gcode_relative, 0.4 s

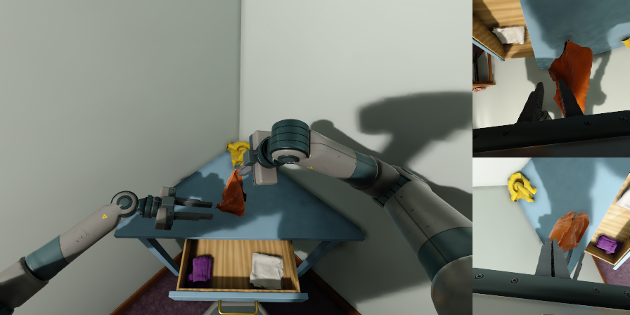R 512 -20 1100, 38 32 -87, -91 -5 -42, 2. L 455 96 950, 11 -92 -38, 99 12 0, 33. Base. Head 0 49. Camera 133 1 1596, 66 0 -75, 0 -100 0

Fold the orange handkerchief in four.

T1 G91 G1 X0.0 Y0.0 Z0.0 A0.0 B0.0 C0.0 S0.0
T2 G91 G1 X7.0 Y-13.5 Z-5.0 A0.0 B0.0 C0.0 S35.9
